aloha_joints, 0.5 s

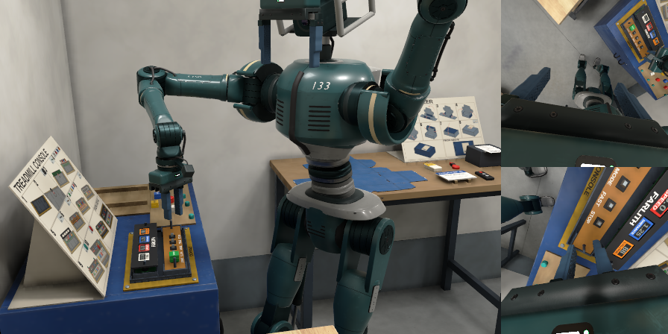R joints 100 48 -114 115 -91 72 -32, 407 -195 977, 0 1 -100, 99 13 0, 29. L joints 156 30 -121 84 -37 105 -134, 379 172 1385, 0 0 -100, 0 -100 0, 110. Torso joints 473. Base. Camera 1129 798 1472, -68 -67 -30, -70 72 -2
[2.726, 0.520, -2.108, 1.466, -0.644, 1.839, -2.343, 1.00, 1.742, 0.836, -1.993, 1.998, -1.587, 1.248, -0.557, 0.26, 0.473, 0.000, 0.000, 0.000]

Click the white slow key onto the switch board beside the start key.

[2.727, 0.518, -2.107, 1.463, -0.644, 1.842, -2.344, 1.00, 1.794, 1.301, -2.065, 2.268, -1.704, 1.319, -0.117, 0.26, 0.472, 0.000, 0.000, 0.000]
